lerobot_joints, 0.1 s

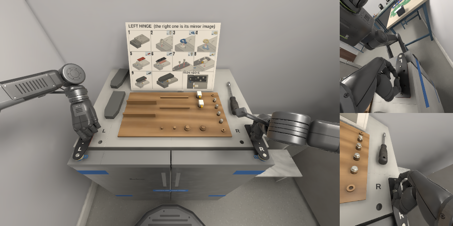R joints 100 72 -107 135 42 -86 102, 412 -323 7, 3 -2 -100, 84 -55 4, 0, tips 17 35 105, 22 55 108, 6 45 62, -11 43 56, -22 42 51. L joints 100 52 -106 84 124 -102 -128, 411 306 6, -4 -2 -100, 94 35 -5, 0, tips 17 -35 106, 19 -55 108, 6 -45 63, -10 -43 57, -22 -42 51. Torso joints 221. Base. Head 0 43. Camera 129 -1 464, 65 0 -76, 0 -100 0
{"right_j1.pos": 99.7, "right_j2.pos": 72.4, "right_j3.pos": -107.2, "right_j4.pos": 135.1, "right_j5.pos": 41.6, "right_j6.pos": -86.1, "right_j7.pos": 101.6, "right_grip.pos": 0, "right_thumb_x.pos": 16.7, "right_thumb_y.pos": 35.3, "right_thumb_z.pos": 105.4, "right_index_x.pos": 22.2, "right_index_y.pos": 54.8, "right_index_z.pos": 108.3, "right_middle_x.pos": 6.4, "right_middle_y.pos": 44.9, "right_middle_z.pos": 62.4, "right_ring_x.pos": -10.6, "right_ring_y.pos": 43.0, "right_ring_z.pos": 55.9, "right_little_x.pos": -22.4, "right_little_y.pos": 41.7, "right_little_z.pos": 50.7, "left_j1.pos": 99.6, "left_j2.pos": 52.0, "left_j3.pos": -105.8, "left_j4.pos": 83.9, "left_j5.pos": 124.4, "left_j6.pos": -102.1, "left_j7.pos": -128.5, "left_grip.pos": 0, "left_thumb_x.pos": 16.7, "left_thumb_y.pos": -35.1, "left_thumb_z.pos": 105.9, "left_index_x.pos": 18.6, "left_index_y.pos": -55.3, "left_index_z.pos": 108.1, "left_middle_x.pos": 6.2, "left_middle_y.pos": -45.1, "left_middle_z.pos": 63.0, "left_ring_x.pos": -10.1, "left_ring_y.pos": -42.7, "left_ring_z.pos": 56.6, "left_little_x.pos": -22.1, "left_little_y.pos": -42.0, "left_little_z.pos": 51.2, "t1.pos": 221.2, "forward.pos": 0.0, "left.pos": 0.0, "turn_left.pos": 0.0, "pan.pos": 0.1, "tilt.pos": 43.1}

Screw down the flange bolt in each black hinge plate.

{"right_j1.pos": 98.4, "right_j2.pos": 59.8, "right_j3.pos": -105.3, "right_j4.pos": 128.5, "right_j5.pos": 53.7, "right_j6.pos": -106.1, "right_j7.pos": 131.7, "right_grip.pos": 1, "right_thumb_x.pos": 20.7, "right_thumb_y.pos": 43.3, "right_thumb_z.pos": 102.4, "right_index_x.pos": 21.0, "right_index_y.pos": 44.8, "right_index_z.pos": 102.3, "right_middle_x.pos": 6.4, "right_middle_y.pos": 45.0, "right_middle_z.pos": 62.3, "right_ring_x.pos": -10.8, "right_ring_y.pos": 43.2, "right_ring_z.pos": 55.8, "right_little_x.pos": -22.0, "right_little_y.pos": 41.7, "right_little_z.pos": 50.6, "left_j1.pos": 101.3, "left_j2.pos": 46.5, "left_j3.pos": -108.4, "left_j4.pos": 87.5, "left_j5.pos": 114.5, "left_j6.pos": -109.7, "left_j7.pos": -148.5, "left_grip.pos": 0, "left_thumb_x.pos": 17.8, "left_thumb_y.pos": -43.5, "left_thumb_z.pos": 101.9, "left_index_x.pos": 20.2, "left_index_y.pos": -46.7, "left_index_z.pos": 103.0, "left_middle_x.pos": 6.2, "left_middle_y.pos": -44.8, "left_middle_z.pos": 63.8, "left_ring_x.pos": -9.7, "left_ring_y.pos": -42.6, "left_ring_z.pos": 57.3, "left_little_x.pos": -21.8, "left_little_y.pos": -42.0, "left_little_z.pos": 51.1, "t1.pos": 220.9, "forward.pos": 0.0, "left.pos": 0.1, "turn_left.pos": 0.0, "pan.pos": 0.0, "tilt.pos": 43.0}
